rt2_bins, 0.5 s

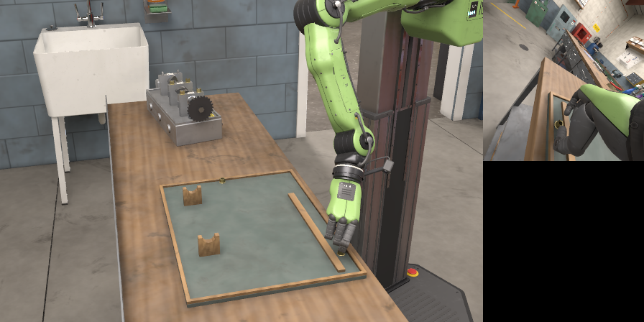R 286 -611 886, -4 -15 -99, 67 -74 9, 13, tips 17 27 106, 17 67 108, 6 43 74, -10 40 66. Base. Camera 974 -1361 1562, -73 53 -43, 59 81 -1

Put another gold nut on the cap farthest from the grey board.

0 128 129 119 154 122 141 221 128 128 128 128 128 128 128 128 128 128 128 128 128 128 128
